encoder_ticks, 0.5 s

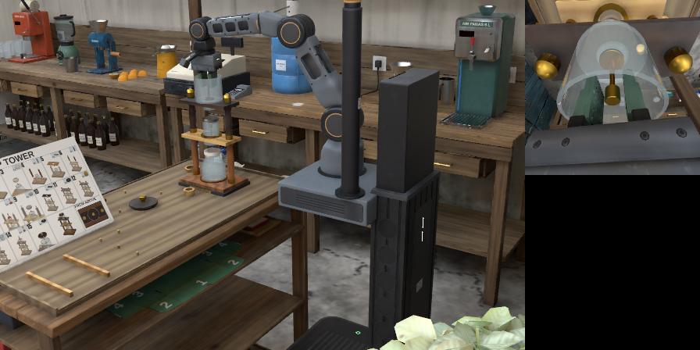R joints -10 23 74 -5 84 94, 546 74 387, 1 -8 -100, 99 13 0, 26. Torso joints 575. Base. Camera -890 1695 833, 56 -75 -34, -81 -59 -4
1930,2305,2885,1996,3004,3114,26,575,0,0,2048

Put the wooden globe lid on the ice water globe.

1930,2305,2856,1996,3032,3111,31,575,0,0,2048
